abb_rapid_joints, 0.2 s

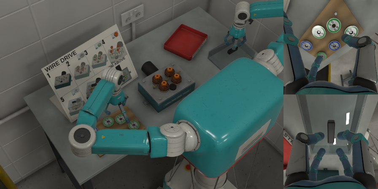R joints 55 108 -58 129 -80 74 87, 317 -432 115, 1 0 -100, -64 77 0, 40, tips 0 -27 123, 27 0 123, 0 27 123, -27 0 123. L joints 74 74 -60 122 -83 92 -30, 388 276 142, 0 0 -100, -9 -100 0, 60, tips 0 37 124, 93 0 111, 0 -36 123, -92 0 112. Torso joints 403. Base. Camera -376 769 1453, 46 -38 -80, -66 -75 -1
T_ROB_R: MoveAbsJ [54.7,107.8,-58.1,129.3,-79.8,74.3,87.2], vmax, fine, tool0;
T_ROB_R: g_MoveTo 40.0;
T_ROB_R: Set_thumb [0.0,-26.7,123.3];
T_ROB_R: Set_index [26.9,0.0,123.3];
T_ROB_R: Set_middle [0.0,26.7,123.0];
T_ROB_R: Set_ring [-26.5,0.0,122.7];
T_ROB_L: MoveAbsJ [73.9,73.7,-59.9,122.3,-83.3,92.1,-29.9], vmax, fine, tool0;
T_ROB_L: g_MoveTo 60.2;
T_ROB_L: Set_thumb [0.0,37.1,123.5];
T_ROB_L: Set_index [93.2,0.0,111.3];
T_ROB_L: Set_middle [0.0,-36.5,123.4];
T_ROB_L: Set_ring [-92.1,0.0,112.1];
Set_torso [403.3];
Set_base [0.0,0.0,0.0];

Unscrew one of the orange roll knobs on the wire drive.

T_ROB_R: MoveAbsJ [59.6,104.5,-53.3,131.0,-76.1,81.7,94.5], vmax, fine, tool0;
T_ROB_R: g_MoveTo 40.3;
T_ROB_R: Set_index [26.3,0.0,123.5];
T_ROB_R: Set_middle [0.0,26.6,123.0];
T_ROB_R: Set_ring [-26.7,0.0,122.7];
T_ROB_L: MoveAbsJ [73.9,73.6,-59.9,122.2,-83.3,92.1,-29.9], vmax, fine, tool0;
T_ROB_L: g_MoveTo 60.4;
T_ROB_L: Set_index [96.1,0.0,108.4];
T_ROB_L: Set_middle [0.0,-36.8,123.5];
T_ROB_L: Set_ring [-95.9,0.0,108.3];
